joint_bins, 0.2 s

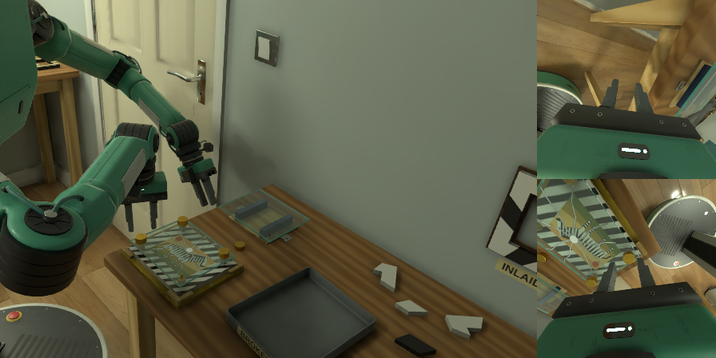R joints 72 26 -92 117 -109 87 159, 439 -31 893, 1 2 -100, -93 -38 -2, 38. L joints 28 58 -57 110 -134 50 -73, 540 273 774, 43 -28 -86, 72 -47 51, 30. Torso joints 669. Base. Camera 713 -883 1529, 0 87 -49, 99 6 10

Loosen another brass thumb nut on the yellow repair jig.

124 126 126 126 125 129 137 88 128 128 128 128 128 128 128 69 128 128 128 128
